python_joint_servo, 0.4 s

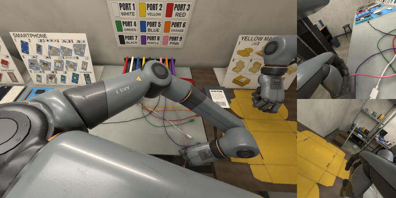R joints 107 68 -128 80 -59 99 5, 483 -348 165, 3 -8 -100, -98 -21 -1, 13, tips 17 26 108, 26 67 109, 6 44 75, -13 40 67. L joints 85 -9 -97 70 -74 99 52, 241 -121 21, 16 15 -98, 70 -71 0, 0, tips 18 -38 107, 24 -49 108, 6 -44 73, -13 -40 64. Torso joints 636. Base. Head 18 58. Camera 116 21 577, 51 17 -84, 31 -95 0
right.servo_j([1.861, 1.191, -2.236, 1.389, -1.029, 1.728, 0.079])
right.gripper.move(0.013)
right.move_thumb(0.017, 0.026, 0.108)
right.move_index(0.026, 0.067, 0.109)
right.move_middle(0.006, 0.044, 0.075)
right.move_ring(-0.013, 0.040, 0.067)
left.servo_j([1.475, -0.149, -1.702, 1.220, -1.285, 1.723, 0.913])
left.gripper.move(0.000)
left.move_thumb(0.018, -0.038, 0.107)
left.move_index(0.024, -0.049, 0.108)
left.move_middle(0.006, -0.044, 0.073)
left.move_ring(-0.013, -0.040, 0.064)
torso.move(0.636)
base.move(0.000, 0.000, 0.000)
head.move(0.318, 1.005)

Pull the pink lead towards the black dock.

right.move_thumb(0.017, 0.026, 0.107)
left.servo_j([1.560, 0.025, -1.635, 1.381, -1.143, 1.708, 1.071])
left.move_thumb(0.020, -0.050, 0.101)
left.move_index(0.023, -0.038, 0.100)
left.move_middle(0.006, -0.044, 0.068)
left.move_ring(-0.013, -0.040, 0.060)
head.move(0.319, 1.005)
